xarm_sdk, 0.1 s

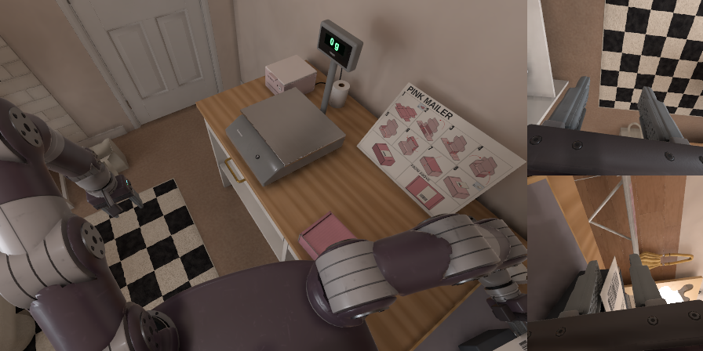R -176 -683 917, -98 -8 -17, -17 -1 99, 36. L 448 257 1001, 2 0 -100, -18 98 -1, 60. Base. Camera 9 -51 1673, 54 -13 -83, -27 -96 -2
right.set_servo_cartesian([-175.8, -682.7, 916.7, 99.8, 0.0, -85.4])
right.set_gripper_position(325)
left.set_servo_cartesian([447.8, 257.1, 1000.9, -179.7, 1.3, -169.7])
left.set_gripper_position(546)
base.move(0.0, 0.0, 0.0)

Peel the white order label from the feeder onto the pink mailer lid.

right.set_servo_cartesian([-176.3, -682.6, 917.3, 99.8, 0.1, -85.4])
left.set_servo_cartesian([448.1, 257.3, 1000.7, -179.6, 1.3, -169.7])
